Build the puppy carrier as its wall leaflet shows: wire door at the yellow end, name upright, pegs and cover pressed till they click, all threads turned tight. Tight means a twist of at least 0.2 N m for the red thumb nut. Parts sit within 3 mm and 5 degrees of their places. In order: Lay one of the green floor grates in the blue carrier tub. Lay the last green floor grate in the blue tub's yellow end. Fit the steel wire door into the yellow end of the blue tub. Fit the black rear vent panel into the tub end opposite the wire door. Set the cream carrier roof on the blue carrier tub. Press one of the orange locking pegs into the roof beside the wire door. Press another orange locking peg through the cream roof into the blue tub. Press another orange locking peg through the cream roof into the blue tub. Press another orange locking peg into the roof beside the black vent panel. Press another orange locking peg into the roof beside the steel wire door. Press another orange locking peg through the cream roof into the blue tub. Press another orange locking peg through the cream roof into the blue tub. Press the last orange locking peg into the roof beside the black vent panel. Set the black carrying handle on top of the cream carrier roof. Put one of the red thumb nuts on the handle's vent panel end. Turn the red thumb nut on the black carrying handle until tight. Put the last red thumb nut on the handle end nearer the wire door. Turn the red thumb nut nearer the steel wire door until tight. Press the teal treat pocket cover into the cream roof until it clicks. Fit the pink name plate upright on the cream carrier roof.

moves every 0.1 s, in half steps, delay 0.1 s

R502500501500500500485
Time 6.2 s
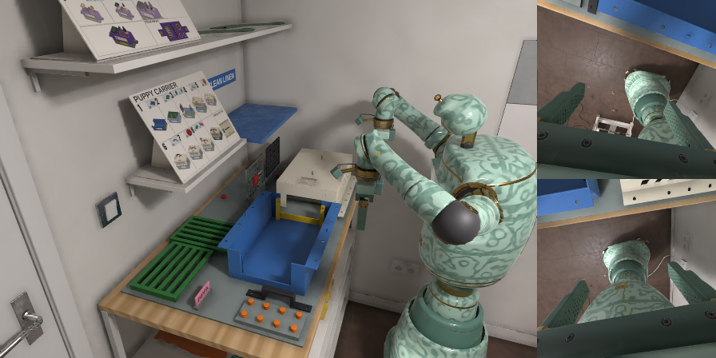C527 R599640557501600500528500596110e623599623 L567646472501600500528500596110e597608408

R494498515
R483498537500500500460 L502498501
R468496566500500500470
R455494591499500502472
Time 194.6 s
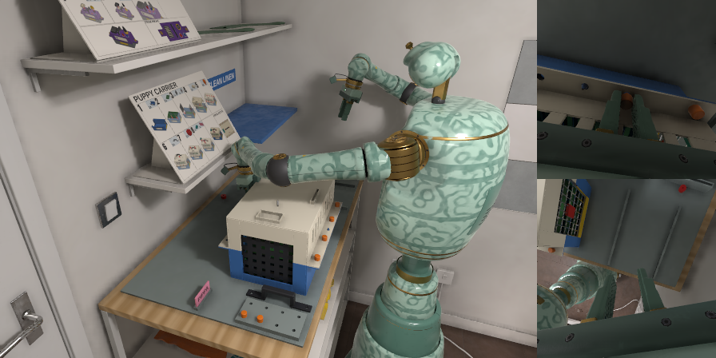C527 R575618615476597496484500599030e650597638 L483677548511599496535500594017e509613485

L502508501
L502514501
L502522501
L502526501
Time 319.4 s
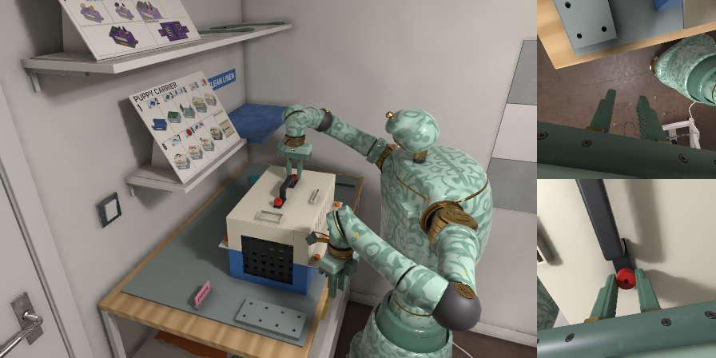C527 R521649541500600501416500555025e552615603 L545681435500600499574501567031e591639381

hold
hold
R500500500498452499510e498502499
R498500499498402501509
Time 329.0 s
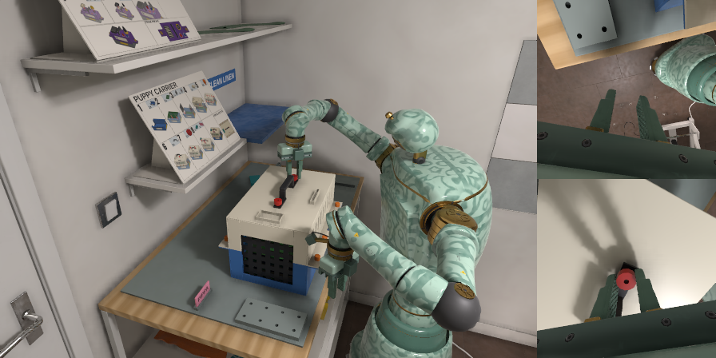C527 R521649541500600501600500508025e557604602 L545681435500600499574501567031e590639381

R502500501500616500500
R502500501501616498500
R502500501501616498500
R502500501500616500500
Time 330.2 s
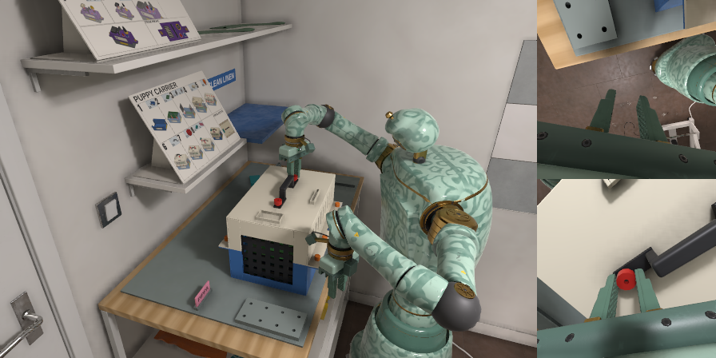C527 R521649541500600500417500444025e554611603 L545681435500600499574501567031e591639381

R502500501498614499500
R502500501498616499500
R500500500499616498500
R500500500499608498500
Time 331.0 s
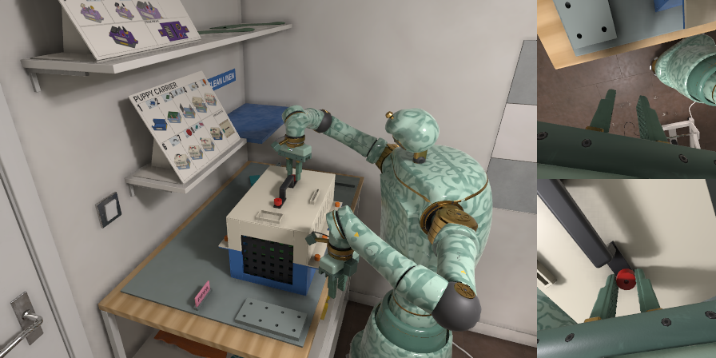C527 R521649541500600500423500564025e552615603 L545681435500600499574501567031e591639381

hold
hold
R500500500500450500510
R501500498500402500509
R502498499500388500500
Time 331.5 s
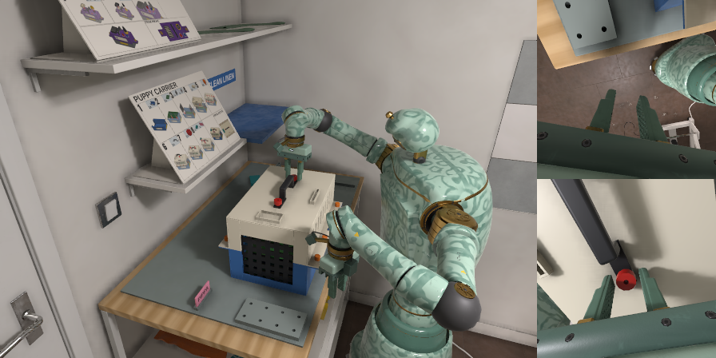C527 R521649541500600500405500532034e553613603 L545681435500600499574501567031e591639381

R502498501501386502500
R502498501501386502500
R502498501500384500500
R502500501500384500500
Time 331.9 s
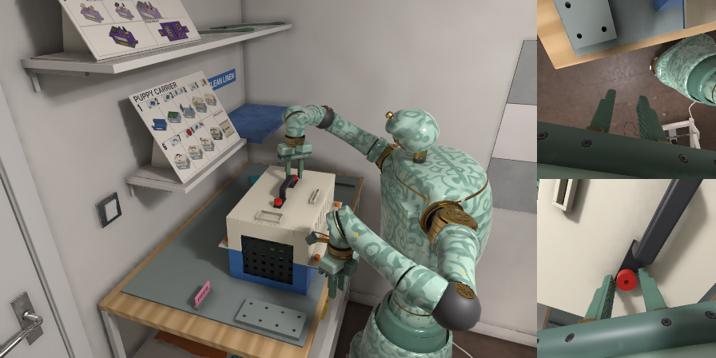C527 R521649541500600500414500449034e554610603 L545681435500600499574501567031e591639381

R502498501500384500500
R502498501499386502500
R502498499499384502500
R500500500499384502500
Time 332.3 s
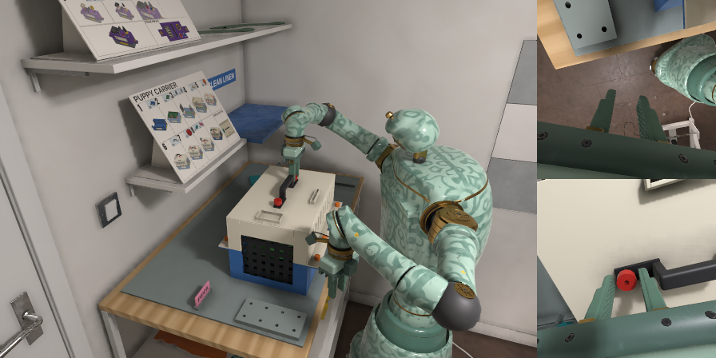C527 R521649541500600500484500401034e556608603 L545681435500600499574501567031e591639381

R500500500502386501500
R500500500502384501500
R502498499499384502500
R502498501499384502500
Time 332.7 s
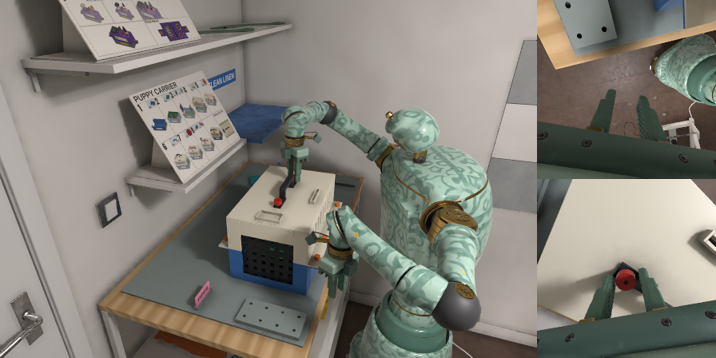C527 R521649541500600500566500425034e557605603 L545681435500600499574501567031e591639381

R502498501500386500500
R500498500500384500500
R500500500500384500500
R502500501500386500500
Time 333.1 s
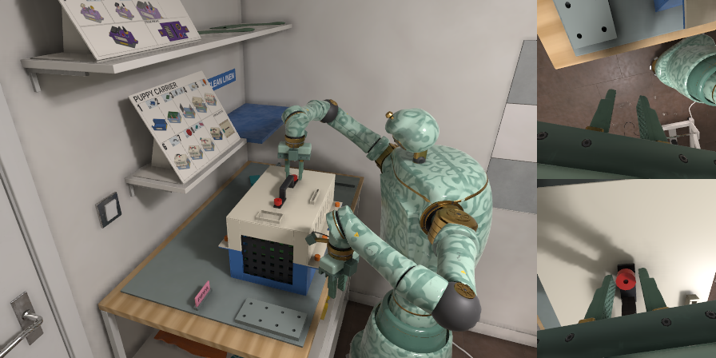C527 R521649541500600500600500502034e558604603 L545681435500600499574501567031e591639381

R502498501499386502500
R502498501499384502500
R502500501502382501500
R501500498502384501500
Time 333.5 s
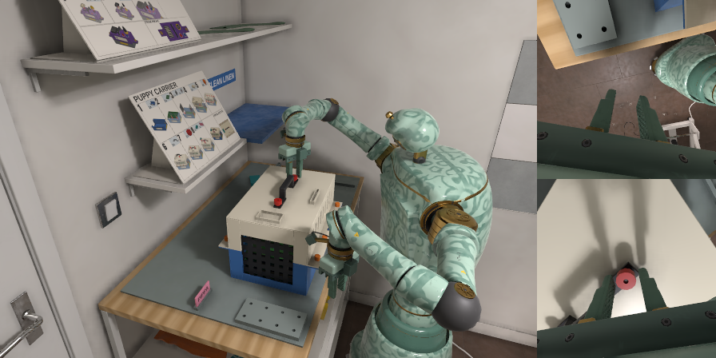C527 R521649541500600500563500578034e558603602 L545681435500600499574501567031e591639381

R501498498500392500486
R500498500500434500500
R500498500499478502500
hold
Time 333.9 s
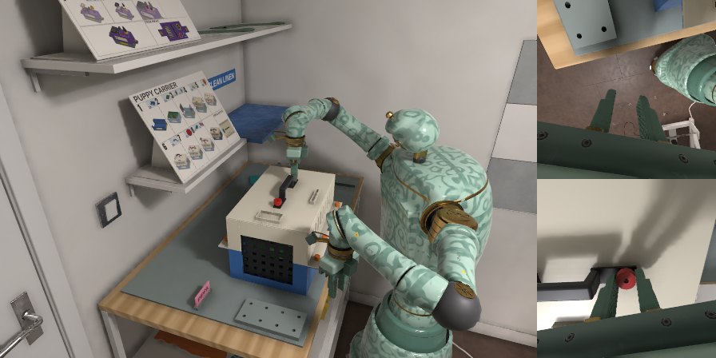C527 R521649541500600500516500599024e559602602 L545681435500600499574501567031e591639381

R500498500500508500495
R500498500500548500500
R500498500500592500500
R500498500500612500500
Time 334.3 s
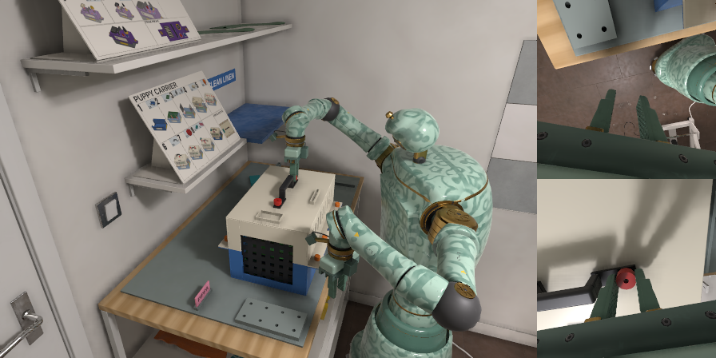C527 R521649541500600500550500587024e558603602 L545681435500600499574501567031e591639381

R501498502498614499500
R501498502498614499500
R502500501500616500500
R502498501501616498500
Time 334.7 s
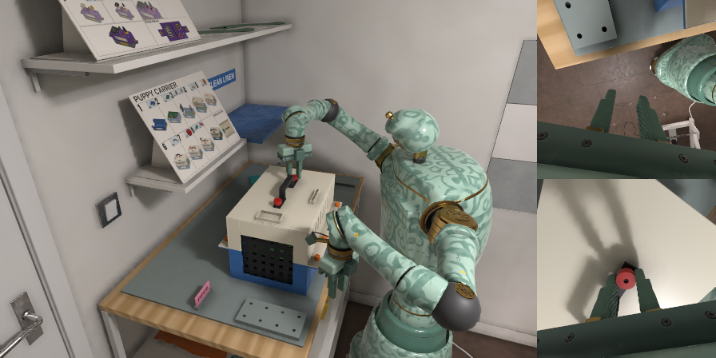C527 R521649541500600500598500517024e558604603 L545681435500600499574501567031e591639381

R502498501499614498500
R502498501498614499500
R504500501500614500500
R504500501501616498500
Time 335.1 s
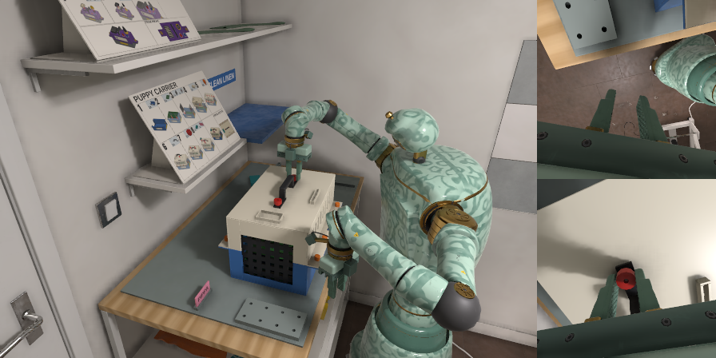C527 R521649541500600500577500436024e557605603 L545681435500600499574501567031e591639381

R502500501501616498500
R502500499498614499500
R502500499498614499500
R502500499499614498500
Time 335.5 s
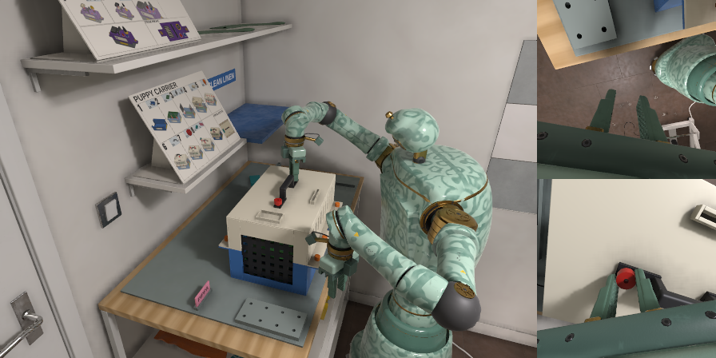C527 R521649541500600500501500400024e556607603 L545681435500600499574501567031e590639381

R502500499499616498500e491516502
R502500499500616500500
R502500499500614500500
R502500499498614499500
